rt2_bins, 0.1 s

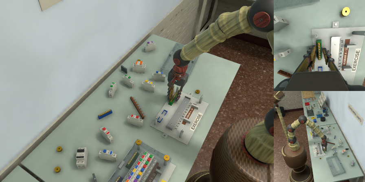R 472 -199 37, 1 0 -100, -98 21 -1, 28. Base. Camera 390 632 975, 23 -63 -74, -94 -34 0

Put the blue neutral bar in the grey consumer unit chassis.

0 127 128 144 128 128 128 202 128 128 128
